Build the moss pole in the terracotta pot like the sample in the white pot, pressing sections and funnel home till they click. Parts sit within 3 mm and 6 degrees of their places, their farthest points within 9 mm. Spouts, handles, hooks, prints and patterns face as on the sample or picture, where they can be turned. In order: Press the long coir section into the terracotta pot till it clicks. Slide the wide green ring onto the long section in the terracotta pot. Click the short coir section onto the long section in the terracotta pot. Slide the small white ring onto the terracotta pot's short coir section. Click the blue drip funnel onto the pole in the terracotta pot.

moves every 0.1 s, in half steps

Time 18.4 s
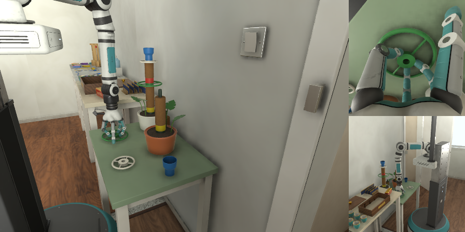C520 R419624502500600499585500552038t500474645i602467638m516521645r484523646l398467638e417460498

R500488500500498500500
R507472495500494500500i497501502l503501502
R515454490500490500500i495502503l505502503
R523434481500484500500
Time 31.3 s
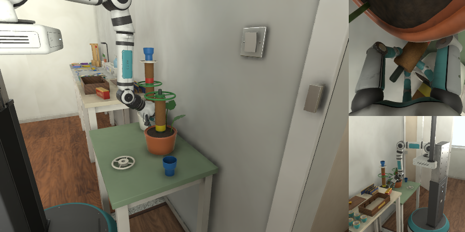C520 R483603508564563544443500582045t500470645i600468640m517526646r483526646l400468640e441461479

R437478473500498500500
R425476467500496500500
R420474458500496500500
R422464455498494501500
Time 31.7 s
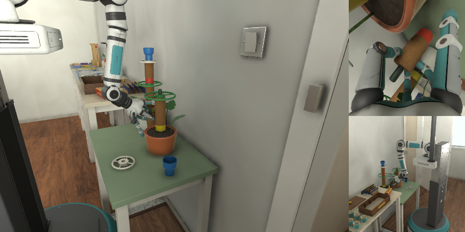C520 R467597500563563546441500581045t500470645i600468640m517526646r483526646l400468640e438457483

R426454454498492501500
R438438460500492500500
R452424470500492503500
R472410485500494503500
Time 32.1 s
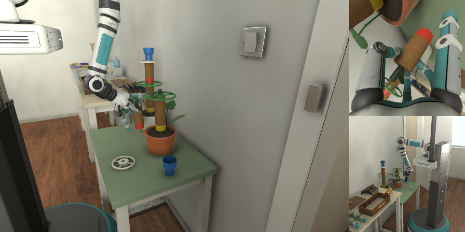C520 R453583491559565549437500577045t500470645i600468640m517526646r483526646l400468640e435446482

R492402499498496501500
R510400510498496501500
R526400516498494501500m479464472r519465474
R538402520
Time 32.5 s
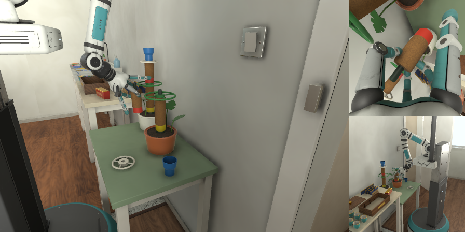C520 R454561492556566550434500575045t500470645i600468640m517526646r483526646l400468640e430420473

R544404521500496500500
R547406518500496500500
R551408511498496501500
R552414498498496501500
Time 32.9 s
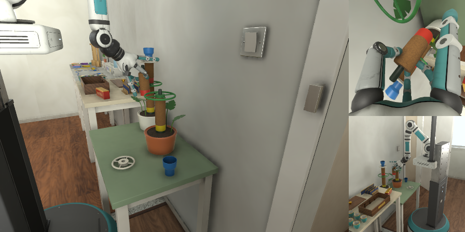C520 R464540495554566551432500573045t500470645i600468640m517526646r483526646l400468640e421398455

R553422482500496500500
R552438459498496501500
R552456442
R547476431
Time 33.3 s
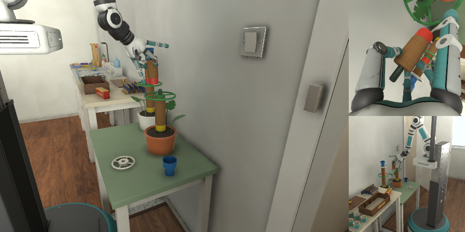C520 R476526486553567552430500571045t500470645i600468640m517526646r483526646l400468640e414387438

R540492431
R529502443
R521506456
R512508472498500501500
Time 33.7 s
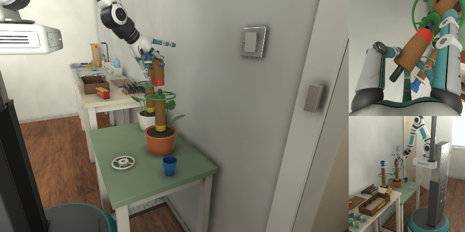C520 R483525473553567552430500571045t500470645i600468640m517526646r483526646l400468640e417387431

R507508485
R502506496
R501504502t500539473m480464472r518464474
hold
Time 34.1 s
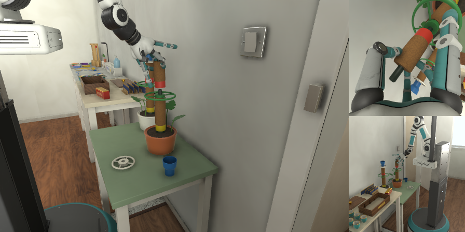C520 R484527470552568552430500571045t500470645i600468640m517526646r483526646l400468640e419388430

hold
hold
R500502503501500502500
R501506502501500504500
R504510502501500504500
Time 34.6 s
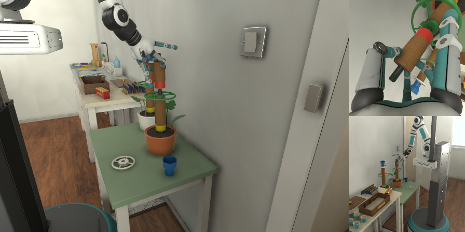C520 R484527470551568552430498571045t500470645i600468640m517526646r483526646l400468640e420389430

R501512502
R500512503
R500512503
R500510503
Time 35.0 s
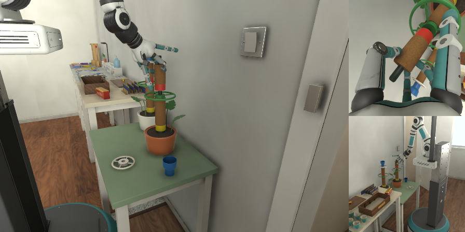C520 R484530470550569552430497571045t500470645i600468640m517526646r483526646l400468640e423390430

R498510501
R498510501
R500510503
R500512503
